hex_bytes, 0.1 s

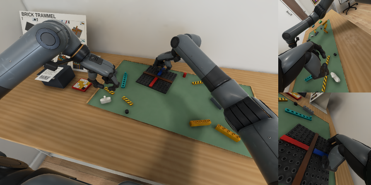R 128 431 570, -2 100 0, -76 -1 65, 3, tips 17 31 108, 25 57 109, 6 44 71, -13 41 63. L -124 332 331, 0 100 1, -100 0 3, 7, tips 17 -30 107, 25 -63 109, 6 -44 75, -13 -40 67. Base. Camera 456, 0 73 68, 100 0 0

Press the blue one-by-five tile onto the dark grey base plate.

7FC80B80F800800800FFF800800800800800800800800800800800800800800800800800800ED4800800800800800800800800800800800800800800800
